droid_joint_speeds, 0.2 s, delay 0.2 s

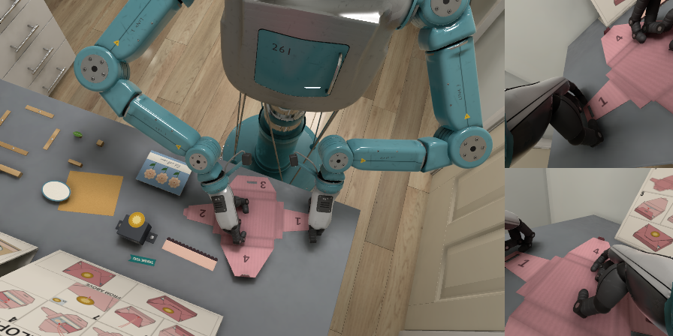R joints 65 39 -94 105 20 -38 98, 474 -46 819, -5 50 -86, 99 12 1, 28, tips 16 17 106, 16 77 108, 6 44 74. L joints 53 34 -81 116 13 -88 87, 438 115 815, 0 0 -100, -99 -13 0, 22, tips 16 -22 106, 17 -72 107, 7 -44 72. Torso joints 310. Base. Camera 718 -29 1733, -40 -3 -92, -19 98 5

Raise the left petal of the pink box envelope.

[0.00, 0.00, 0.00, -0.01, 0.00, 0.01, 0.00, 0.70, 0.000, 0.000, 0.000, 0.000, 0.000, 0.000, 0.000, 0.000, 0.000, 0.17, -0.10, 0.13, 0.16, 0.21, -0.31, -0.06, 0.93, 0.000, 0.000, 0.000, 0.000, 0.000, 0.000, 0.000, 0.000, -0.009, 0.002, 0.000, 0.000, 0.00]
